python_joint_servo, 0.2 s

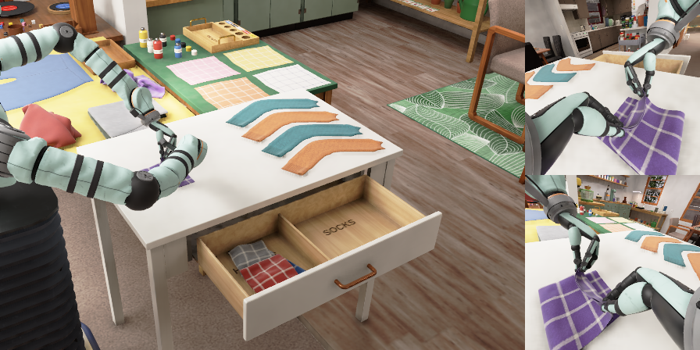R joints 61 42 -61 77 108 -51 27, 557 -59 900, -35 45 -83, 86 50 -9, 0, tips 12 33 106, 16 41 105, 4 41 107. L joints 97 38 -124 77 9 20 131, 556 40 901, -34 -45 -83, -86 50 9, 0, tips 12 -32 106, 18 -41 105, 6 -43 107. Torso joints 287. Base. Camera -39 -1422 1853, 46 70 -55, 84 -54 2
right.servo_j([1.062, 0.728, -1.068, 1.340, 1.893, -0.883, 0.480])
right.gripper.move(0.000)
right.move_thumb(0.012, 0.033, 0.106)
right.move_index(0.016, 0.041, 0.105)
right.move_middle(0.004, 0.041, 0.107)
left.servo_j([1.696, 0.663, -2.161, 1.337, 0.156, 0.348, 2.280])
left.gripper.move(0.000)
left.move_thumb(0.012, -0.032, 0.106)
left.move_index(0.018, -0.041, 0.105)
left.move_middle(0.006, -0.043, 0.107)
torso.move(0.287)
base.move(0.000, 0.000, 0.000)

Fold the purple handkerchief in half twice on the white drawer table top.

right.servo_j([1.071, 0.651, -1.050, 1.183, 1.953, -0.924, 0.391])
right.move_thumb(0.014, 0.054, 0.097)
right.move_index(0.016, 0.030, 0.101)
right.move_middle(0.004, 0.034, 0.103)
left.servo_j([1.669, 0.586, -2.193, 1.184, 0.135, 0.458, 2.286])
left.move_thumb(0.015, -0.057, 0.097)
left.move_index(0.016, -0.027, 0.099)
left.move_middle(0.005, -0.034, 0.102)
